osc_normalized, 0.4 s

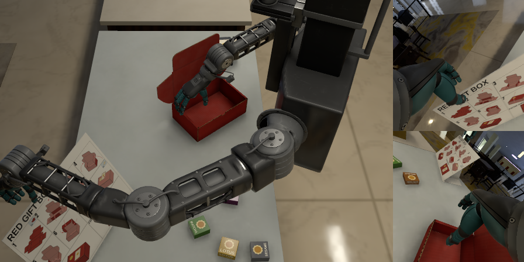R 409 -139 162, 4 3 -100, 63 77 5, 88, tips 15 -5 125, 21 99 126, 4 98 125, -12 99 122. L 660 481 298, -21 0 -98, -98 2 21, 37, tips 15 -21 124, 21 -73 125, 4 -73 125, -12 -74 122. Base. Camera -41 928 1416, 24 -59 -77, -92 -39 1

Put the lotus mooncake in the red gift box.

[0.000, 0.000, 0.000, 0.000, 0.000, 0.000, -0.84, 0.000, 0.000, 0.000, 0.000, 0.000, 0.000, 0.000, 0.000, 0.000, 0.000, 0.000, 0.000, -0.037, 0.007, -0.229, 0.000, 0.006, -0.007, 0.23, 0.000, 0.000, 0.000, 0.000, 0.000, 0.000, 0.000, 0.000, 0.000, 0.000, 0.000, 0.000, 0.000, 0.000, 0.000]
